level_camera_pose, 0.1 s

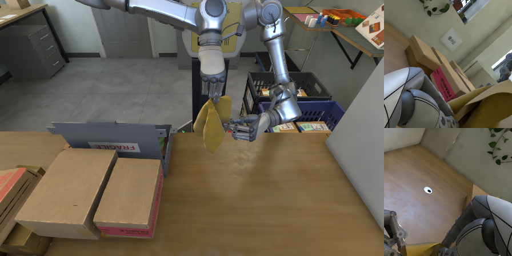R 67 350 497, 1 100 0, -1 0 -100, 0, tips 17 43 133, 18 58 134, 7 49 68, -11 47 60. L 114 461 499, -96 13 24, 24 0 97, 0, tips 17 -44 135, 19 -56 136, 7 -47 76, -11 -44 68. Base. Camera 682, -1 69 72, 100 1 0
R517588374501600500499500400000t500500500i500500500m500500500r500500500 L529615375404513524524500597000t500500500i500500500m500500500r500500500 B500500500

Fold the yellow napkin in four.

R517588374505600500499501400000t501513495i502488495m500500501 L532614374405521524524499597000t502482494i502516494m500500497r500500497
